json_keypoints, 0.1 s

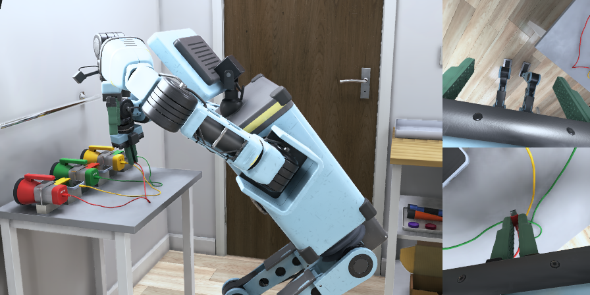R 472 -390 91, -15 -20 -97, -74 -62 24, 8. L 491 106 322, 0 0 -100, 0 -100 0, 110. Base. Camera 381 1585 621, -11 -96 -24, -99 12 -1
{"right": {"points": [490.2, -366.3, 207.4, 482.7, -381.3, 87.8, 461.7, -399.0, 94.6]}, "left": {"points": [491.2, 106.0, 442.2, 491.4, 41.1, 322.2, 491.3, 171.1, 322.2]}, "base": [0.0, 0.0, 0.000]}

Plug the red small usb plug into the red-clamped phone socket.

{"right": {"points": [508.3, -355.4, 203.0, 498.6, -378.6, 85.3, 486.0, -393.1, 90.9]}, "left": {"points": [491.2, 106.0, 442.2, 491.3, 41.0, 322.2, 491.2, 171.0, 322.1]}, "base": [0.1, 0.0, 0.000]}
